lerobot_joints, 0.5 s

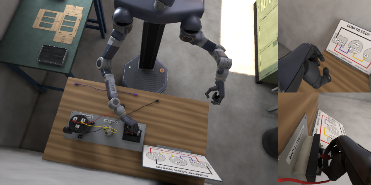R joints 27 49 -58 57 106 -27 -129, 726 -80 67, 88 11 -46, 1 96 27, 0, tips 15 38 104, 18 59 109, 6 45 63, -10 43 56, -22 42 51. L joints 84 60 -53 112 64 -73 68, 501 362 264, 51 -57 -64, -75 -67 0, 9, tips 17 -29 107, 18 -64 107, 7 -43 74, -10 -40 66, -21 -39 59. Torso joints 540. Base. Camera 869 -81 1360, -32 2 -95, -9 99 5
{"right_j1.pos": 26.9, "right_j2.pos": 48.8, "right_j3.pos": -57.6, "right_j4.pos": 56.9, "right_j5.pos": 105.7, "right_j6.pos": -27.0, "right_j7.pos": -129.3, "right_grip.pos": 0, "right_thumb_x.pos": 14.7, "right_thumb_y.pos": 37.8, "right_thumb_z.pos": 104.4, "right_index_x.pos": 17.9, "right_index_y.pos": 59.4, "right_index_z.pos": 109.3, "right_middle_x.pos": 6.5, "right_middle_y.pos": 45.4, "right_middle_z.pos": 62.8, "right_ring_x.pos": -10.3, "right_ring_y.pos": 43.2, "right_ring_z.pos": 56.1, "right_little_x.pos": -21.9, "right_little_y.pos": 41.7, "right_little_z.pos": 51.3, "left_j1.pos": 84.0, "left_j2.pos": 60.2, "left_j3.pos": -53.3, "left_j4.pos": 111.6, "left_j5.pos": 63.8, "left_j6.pos": -72.9, "left_j7.pos": 67.7, "left_grip.pos": 10, "left_thumb_x.pos": 17.2, "left_thumb_y.pos": -29.5, "left_thumb_z.pos": 106.5, "left_index_x.pos": 17.6, "left_index_y.pos": -64.3, "left_index_z.pos": 107.5, "left_middle_x.pos": 6.5, "left_middle_y.pos": -43.1, "left_middle_z.pos": 73.8, "left_ring_x.pos": -9.8, "left_ring_y.pos": -39.9, "left_ring_z.pos": 66.0, "left_little_x.pos": -21.4, "left_little_y.pos": -39.4, "left_little_z.pos": 59.4, "t1.pos": 540.5, "forward.pos": 0.0, "left.pos": 0.0, "turn_left.pos": 0.0}

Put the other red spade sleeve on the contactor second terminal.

{"right_j1.pos": 24.7, "right_j2.pos": 46.1, "right_j3.pos": -52.5, "right_j4.pos": 53.5, "right_j5.pos": 110.6, "right_j6.pos": -29.2, "right_j7.pos": -136.9, "right_grip.pos": 0, "right_thumb_x.pos": 21.7, "right_thumb_y.pos": 61.8, "right_thumb_z.pos": 87.4, "right_index_x.pos": 25.9, "right_index_y.pos": 30.4, "right_index_z.pos": 85.2, "right_middle_x.pos": 6.5, "right_middle_y.pos": 45.2, "right_middle_z.pos": 63.4, "right_ring_x.pos": -10.6, "right_ring_y.pos": 42.7, "right_ring_z.pos": 55.4, "right_little_x.pos": -21.2, "right_little_y.pos": 40.8, "right_little_z.pos": 51.9, "left_j1.pos": 83.6, "left_j2.pos": 60.5, "left_j3.pos": -53.3, "left_j4.pos": 111.2, "left_j5.pos": 63.6, "left_j6.pos": -72.9, "left_j7.pos": 67.9, "left_grip.pos": 10, "left_thumb_x.pos": 17.3, "left_thumb_y.pos": -29.4, "left_thumb_z.pos": 106.5, "left_index_x.pos": 17.5, "left_index_y.pos": -64.2, "left_index_z.pos": 107.3, "left_middle_x.pos": 6.5, "left_middle_y.pos": -43.2, "left_middle_z.pos": 74.0, "left_ring_x.pos": -9.9, "left_ring_y.pos": -39.8, "left_ring_z.pos": 66.0, "left_little_x.pos": -20.8, "left_little_y.pos": -39.5, "left_little_z.pos": 59.6, "t1.pos": 539.7, "forward.pos": 0.0, "left.pos": -0.1, "turn_left.pos": 0.0}
